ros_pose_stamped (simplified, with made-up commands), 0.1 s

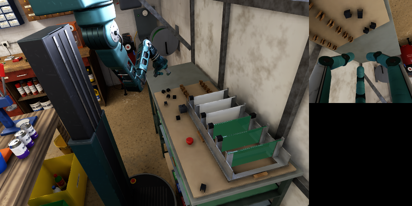R 276 472 224, 22 53 -82, -64 71 28, 32, tips 0 -25 152, 21 12 152, -21 12 152. Base. Camera 307 -666 766, -10 82 -57, 99 3 -14
pose: {position: {x: 0.2762, y: 0.4725, z: 0.2245}, orientation: {x: -0.304, y: 0.904, z: 0.224, w: 0.199}}
gripper: {position: 0.0317}
thumb: {thumb_x: 0.0000, thumb_y: -0.0246, thumb_z: 0.1524}
index: {index_x: 0.0207, index_y: 0.0119, index_z: 0.1520}
middle: {middle_x: -0.0208, middle_y: 0.0120, middle_z: 0.1523}
base: {forward: 0.0000, left: 0.0000, turn_left: 0.000}

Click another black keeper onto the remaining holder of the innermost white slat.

pose: {position: {x: 0.2762, y: 0.4726, z: 0.2204}, orientation: {x: -0.305, y: 0.904, z: 0.224, w: 0.199}}
gripper: {position: 0.0322}
thumb: {thumb_x: 0.0000, thumb_y: -0.0242, thumb_z: 0.1519}
index: {index_x: 0.0208, index_y: 0.0118, index_z: 0.1521}
middle: {middle_x: -0.0212, middle_y: 0.0121, middle_z: 0.1524}
base: {forward: 0.0001, left: 0.0000, turn_left: 0.000}
